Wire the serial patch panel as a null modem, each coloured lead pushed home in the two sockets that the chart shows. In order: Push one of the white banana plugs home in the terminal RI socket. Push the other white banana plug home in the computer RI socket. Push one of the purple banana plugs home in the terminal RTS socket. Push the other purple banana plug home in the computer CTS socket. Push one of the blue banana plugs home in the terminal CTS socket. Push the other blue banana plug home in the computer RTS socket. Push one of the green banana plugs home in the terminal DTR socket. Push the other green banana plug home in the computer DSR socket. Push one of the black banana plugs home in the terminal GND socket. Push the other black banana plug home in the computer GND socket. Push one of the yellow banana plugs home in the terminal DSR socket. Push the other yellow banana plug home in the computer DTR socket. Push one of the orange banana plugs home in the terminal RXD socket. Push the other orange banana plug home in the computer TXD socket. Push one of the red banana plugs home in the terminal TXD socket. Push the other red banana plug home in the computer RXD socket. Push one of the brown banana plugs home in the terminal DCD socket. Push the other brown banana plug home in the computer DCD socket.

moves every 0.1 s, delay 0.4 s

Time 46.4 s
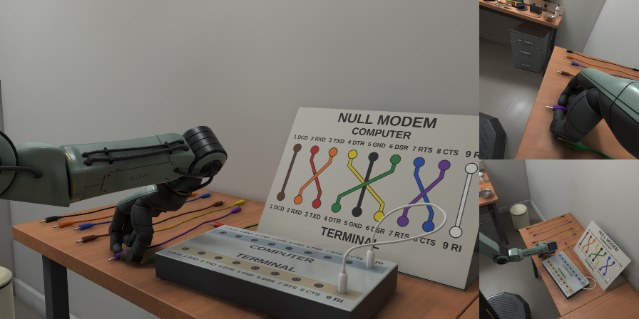C510 R447582458472594481441499581002t523541628i524572631m508552589r486548579e416525396

Rt502514492i503486491m500500496r500500496
Rt502515492
Rt501512495i502489495m500500496r500500497
R500500500t500507497i501493497m500500496r500500497
Rr500500497
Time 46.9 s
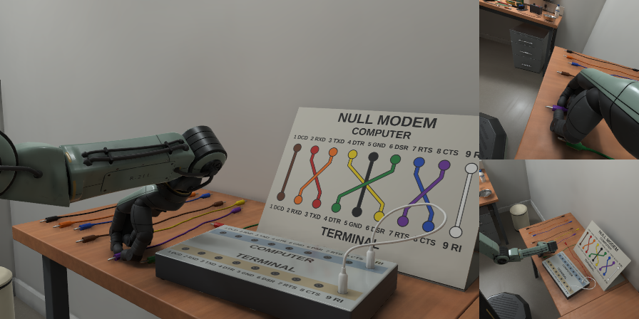C510 R447582458472594481441499581000t523542628i525567630m508552589r486548579e416525396

Rm500500496r500501497
R500497500500500499500m500500496r500501497
R499486499500502495500
R498475498500504491500m500500497r500501497
R497472495501506488500m500501497
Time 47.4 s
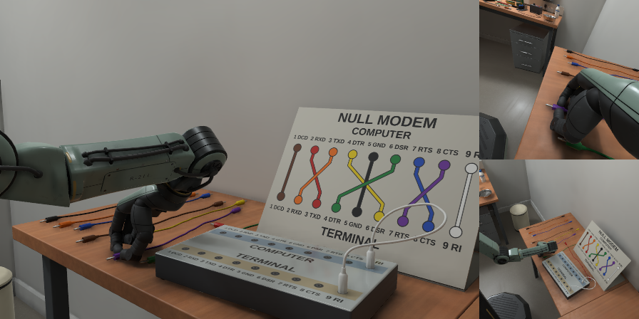C510 R447582458472594481441499581000t523543628i525567630m508553582r487548573e416525396

R496474492501507487500t501509495i502491495r500501498
R496476491501507487500t501512494i502489494r500502498
R496475491501508485500t501514493i503487493
R496474490501509483500t501515492i503486492
R495473488501510482500t501516492i502485491
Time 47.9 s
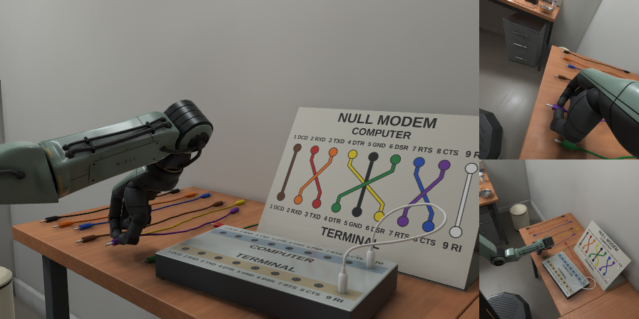C510 R447573457483597483446506584000t523543628i525567630m508553577r486550569e410529392

R494471487501510481500t502517491i499484491
R494469487501511479500t503517491
R494468487501512478500
R494468487501512478500
R494468486500511477500
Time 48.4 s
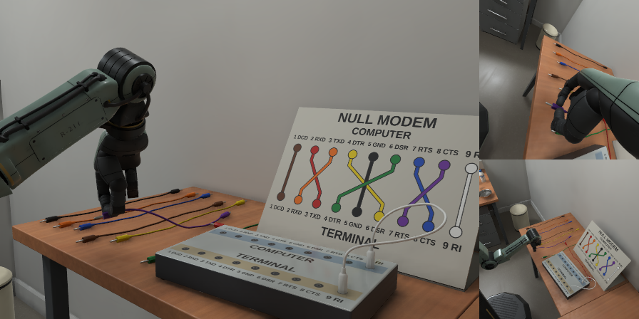C510 R446559451511598486465517592000t522543628i526567631m508554576r486552567e396534383

R494469487500511477500
R496471490500511479500
R497473492499512480500
R500474493499512479500
R503473494500512478500
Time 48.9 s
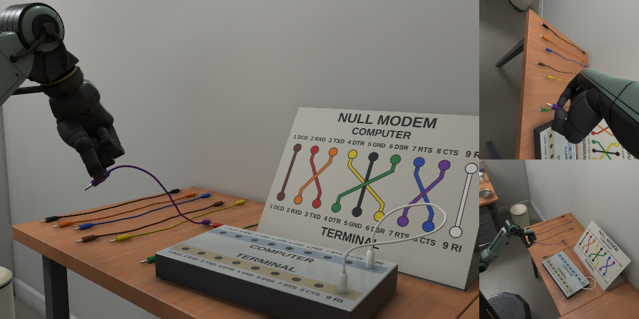C510 R444540443547586481495524597000t521543628i525566631m508554576r486552567e383536373

R514473498501511478500
R528473505502509479500
R540476514502507481500
R549481523501507483500
R555484524501508485500
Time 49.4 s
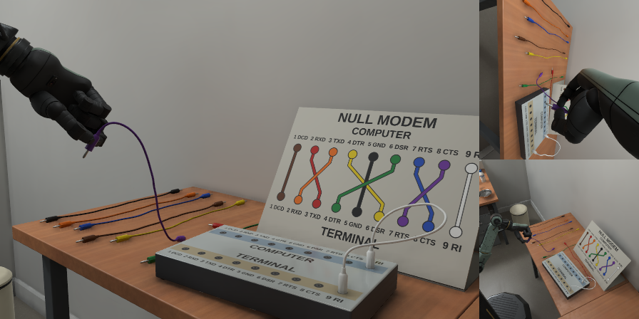C510 R444523438572562468527519595000t521543628i525566631m508554576r486552567e379536367

R556485521501507486500
R556487508501504489500
R557489490500502492500
R555491475500501496500
R553493467
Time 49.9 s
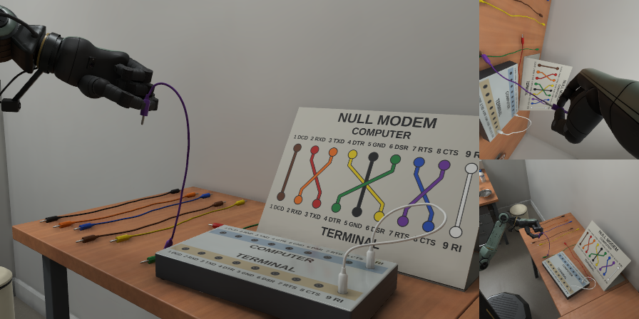C510 R467510446582536456546503589000t521543628i525566631m508554576r486552567e383536379

R550499464
R547508462
R538525465t505517491i504484489
R526543470
R517554473
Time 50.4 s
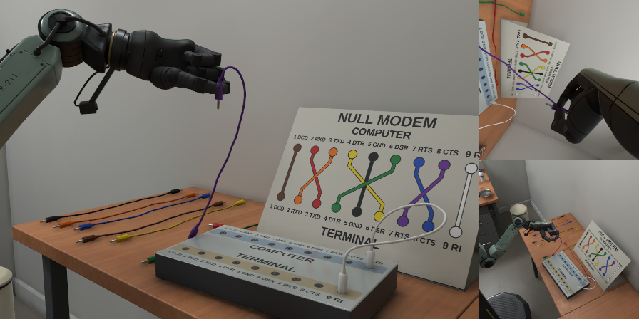C510 R497503439583527452551497586000t521543628i525566631m508554576r486552567e392534385

R512558475
R511559476
R512560477
R511558479
R510556482
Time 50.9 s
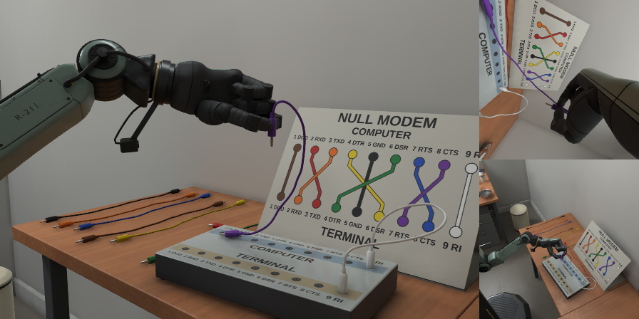C510 R515519422584527452550497586000t523543628i525566631m508554576r486552567e390535376

R508546488
R505532493
R502518497t503516492
Rt502512495i502488493m500501499
Rt502507497i502492495r500500499
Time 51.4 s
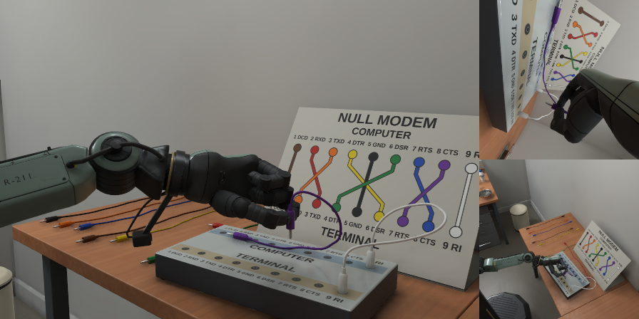C510 R521551410584526452550497586000t523544628i525566631m508554576r486552567e383536370

hold
Rr499500500
Rt501507497r500500501
hold
hold
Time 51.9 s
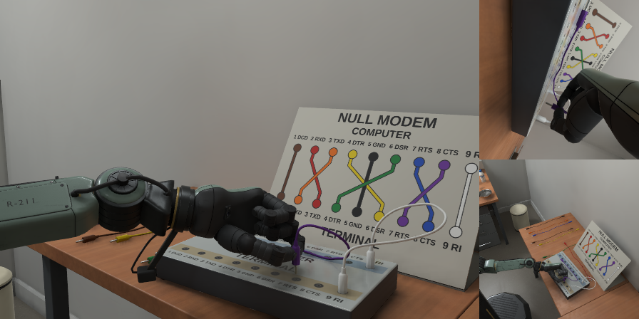C510 R522560408584527452550497586000t523544628i525566631m508554575r486552567e383536370

R500500500
hold
hold
hold
hold
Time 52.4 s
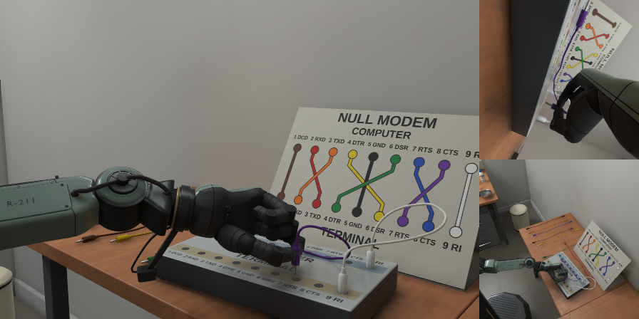C510 R522560408584527452550497586000t524543628i525566631m508555575r486552567e383536370

hold
hold
hold
hold
hold
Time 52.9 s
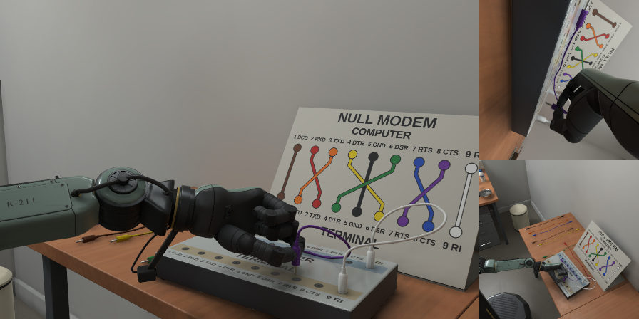C510 R522560408584527452550497586000t524543628i525566631m508555575r486552567e384536370

R501503499500500499500
R501506499499500498500
R501507500
R500506501
hold
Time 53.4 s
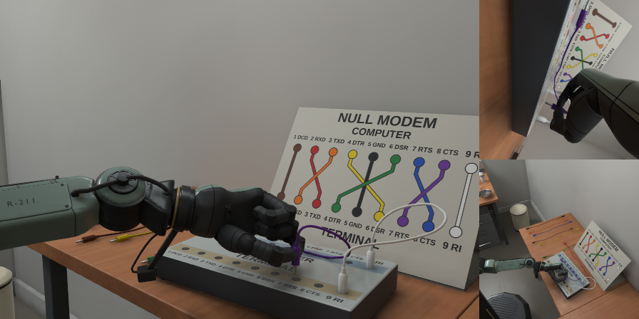C510 R522560408584527452550497586000t524543629i525566631m508555575r486552567e384536370

hold
hold
R500505499
R500509499
R500508500t502510496i501491495m500499501
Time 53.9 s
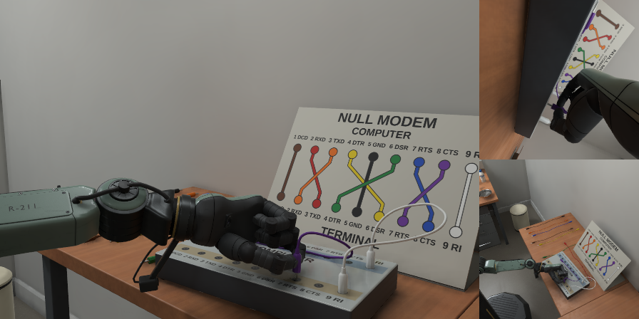C510 R523562408584525452550497586000t523543629i525566631m508555575r486552567e384536370

Rt502508497i501492496m500500501
R500501499t501503499i501497499m500500501
R500500499t501500500i501500500m500501499
R500500499t500499500i500501500
R500500499t500499500m500500499
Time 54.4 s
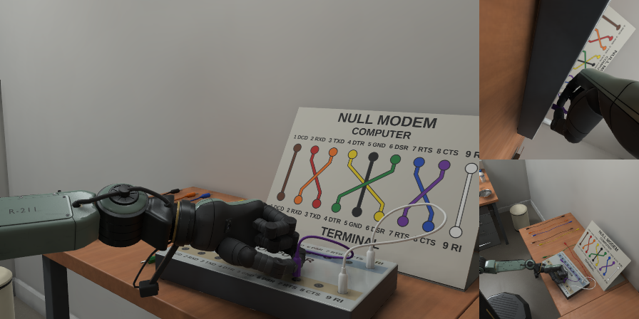C510 R523564408584525452550497586000t523543629i525566631m508554575r486552567e384536371

Rt501498500i500501500
Rt501496500i500503500
Rt500495500i499507499m500499504r500498503
Rt499497500i498507499m500498508r500497507
Rt499500500i499504499m500498510r500497508
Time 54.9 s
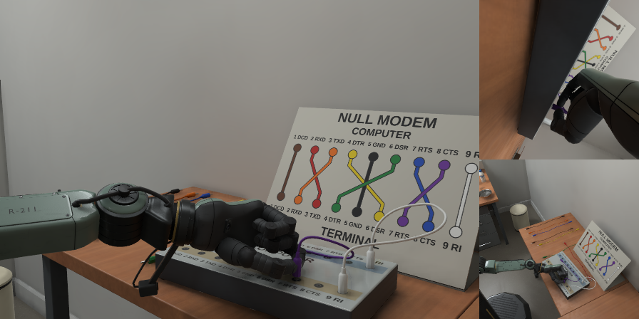C510 R523564408584525452550497586000t522542629i525568631m508555575r486552567e384536370

R500499500i499500500m500499509r500498508
R501494500i500499500m500500507r500499506
R501488500t500501500i500499500m500500505r500500504
R501487501t500502499
R501489501t500504498i500497498m500500499r500500499
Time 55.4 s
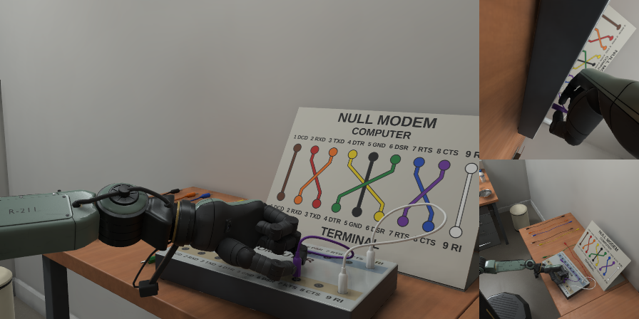C510 R523564408584525452550497586006t522538629i524575630m508552583r486549574e384536370

R501493501t500500499i500499500m500501500r500500501
Rt500502499i500496499m500500499r500500499
Rt501504498i501494498m500500496r500500497
Rt500499501i500500501m500500501r500500501
Rt500501501i500498501
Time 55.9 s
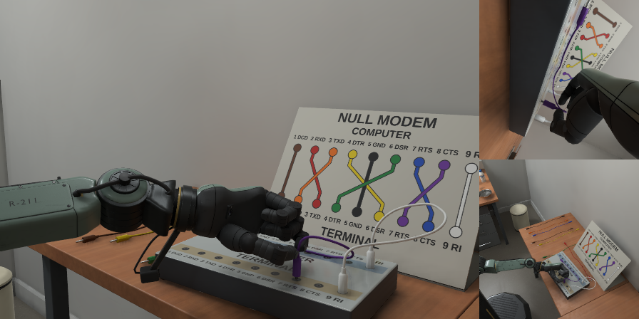C510 R523559408584525452550497586002t522541628i524573630m508552589r487548579e384536371

Rt499502502i500497502
R500500499
Rt500504501i501495500
Rt500504500i500495500
Rt500504500i500495499
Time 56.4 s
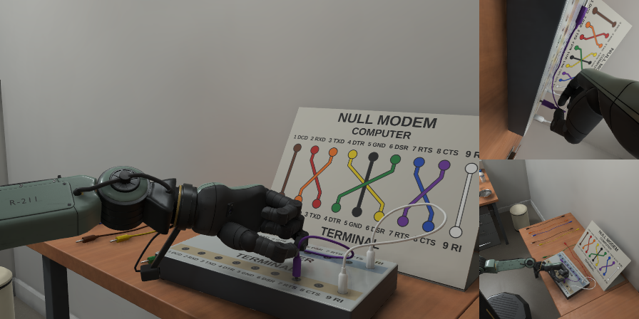C510 R523558408584525452550497586000t523542628i524570631m508552589r487548580e384536371

Rt500504500i501495499
R500501500t500500499i500499499
R500505500t501507496i502492496m500500498r500500498
R500509500t502514492i503486491m500499496r500500496
R499512500t503518489i504482488
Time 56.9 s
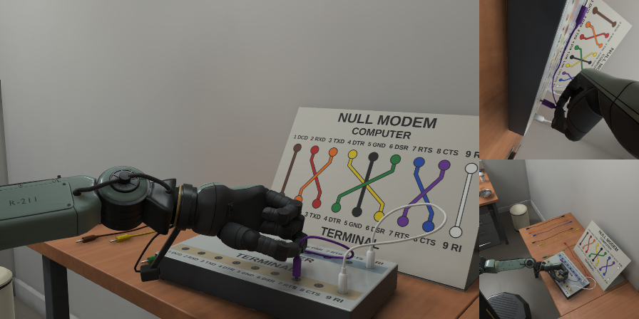C510 R523558408584525452550497586000t522547629i525564631m508552589r486548580e384536371

R499516500i503483489m500500496r500500496
R499514500m500500496r500500497
Rm500500496r500500497
Rm500500496r500500497
Rm500500496r500501497
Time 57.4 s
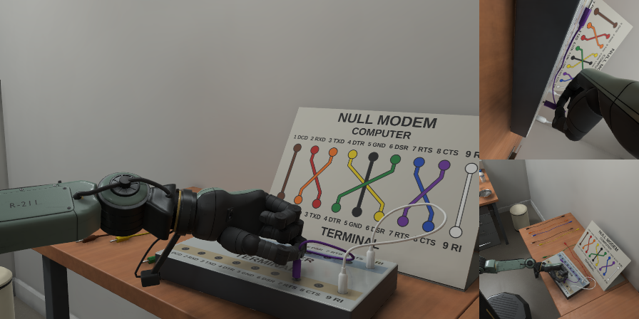C510 R523561409584524452550496586000t521548629i525563631m508552586r487548576e384536371

R500508499
R500504499t503511493i502490493m500500501r500500501
R500499499t501500498i500501498m500500507r500499505
R500498499t501492500i499510500m500499509r500499507
R500499499t501499500i499503500m500500507r500500507
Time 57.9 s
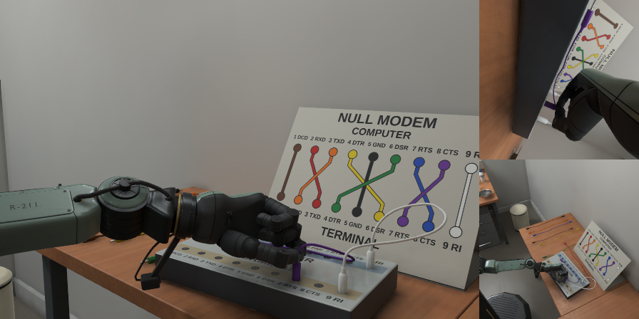C510 R523561409584524452550496587000t521548629i525563631m508552580r486549572e385536371

R497498501t501497501i499505501m499501504
R493494504t500496500i499504500
R489486506t500493500i499507500m500501502
R487478508501500501500m500500501
R487477510503500505500
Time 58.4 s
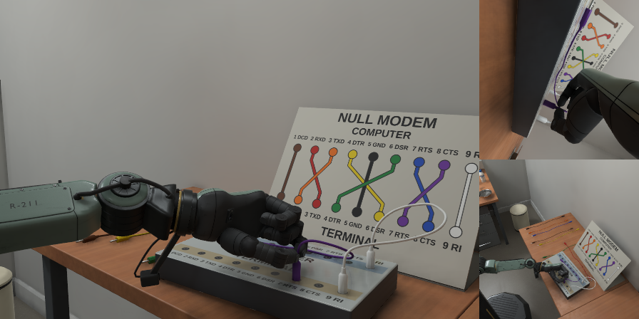C510 R523560408584525452550497586000t522544628i524569631m508551588r487548579e384536371

R488478512504500509500
R490481514505499512500
R493488515508499516500
R496494515510499520500
R499497515511498522500
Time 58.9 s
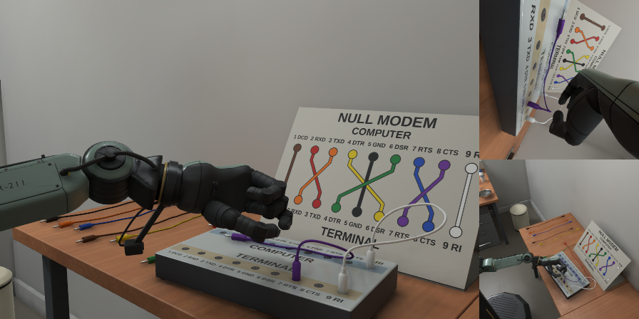C510 R517551413583531453550497586007t522538628i524575631m508552590r487549580e381536369

R499498516511498523500
R499498516511498524500
R499498516512498524500
R500499515512499523500
R500499514511499523500
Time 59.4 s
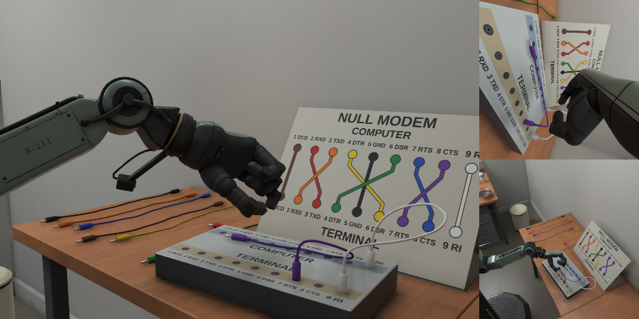C510 R513548422567564463548499588007t522538628i524575631m508552590r487549580e390536374

R500499514511498524500
R500500514512498524500
R501501515512499524500
R501503516511499523500
R499511518511499522500
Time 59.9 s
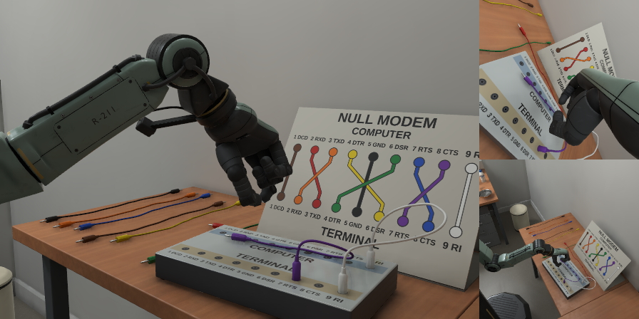C510 R511548431533593483544501590007t522538628i524575631m508552590r487549580e409531381

R498519520510499521500
R498521518508499516500
R498519514506499511500
R498512508503500505500
R499504502501501501500
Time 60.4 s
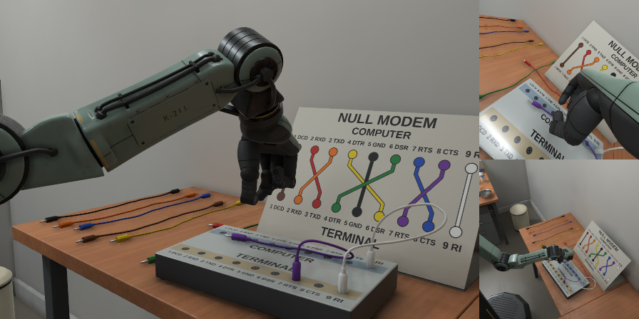C510 R508552442490599504541501591007t522538628i524575631m508552590r487549580e427523384

hold
R500500500
R500501500
R496508502500501500500
R491516505500503499500
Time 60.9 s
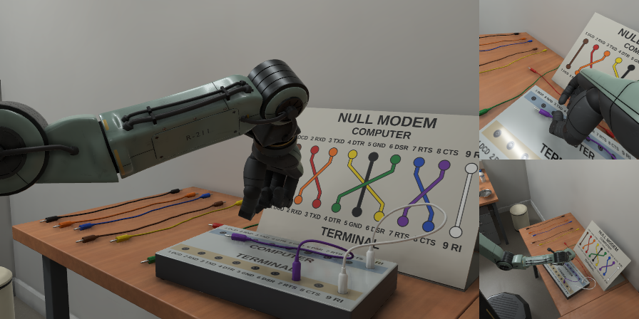C510 R507558447476596510540500592007t522538628i524575631m508552590r487549580e433519385

R488521506500504499500
R488521505500503499500
R493518502500502500500
R498514500500501500500
R500508500
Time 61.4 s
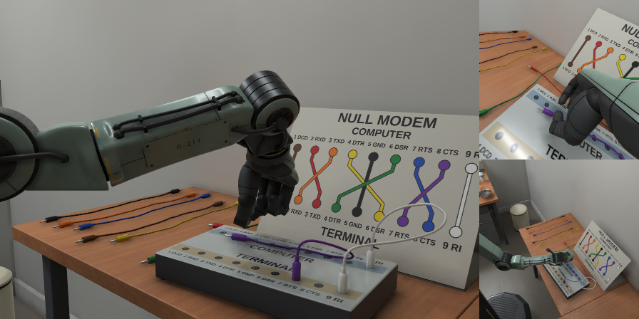C510 R504563449477597511543500590007t522538628i524575631m508552590r487549580e430521385

hold
hold
Rt500504500i501497500
Rt500505500i501495500
hold
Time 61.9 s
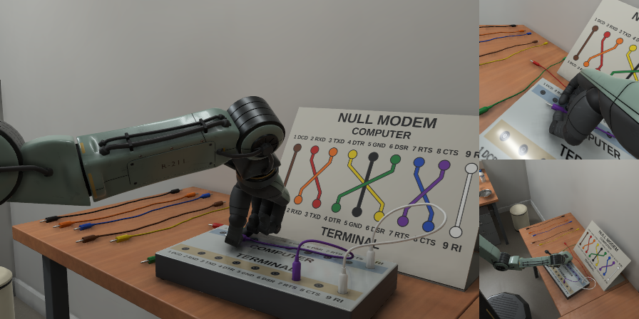C510 R502571450477597512545500589007t522538628i524575631m508552590r487549580e425524385

Rt500503500i500495500
Ri500495500
Rt500498500i500499500
Rt500503498i501495497m500500499r500500498
Rt501510494i502490493m500500496r500500496
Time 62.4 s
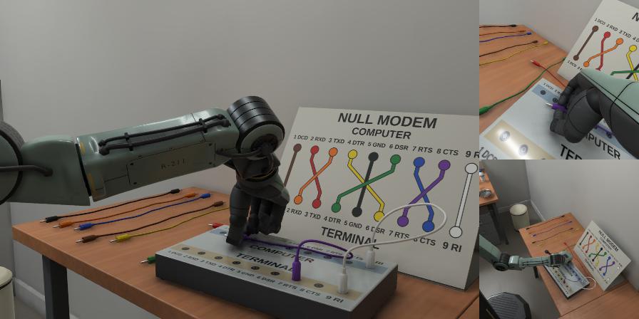C510 R502571450477597512545500589001t523542628i525571631m508552590r487549580e425524385

Rt502516491i503485491
Rt502515492i503487492m500500496r500500496
Rt502515493i503485492m500500496r500500497
Rm500500496r500500497
Rm500500496r500500497
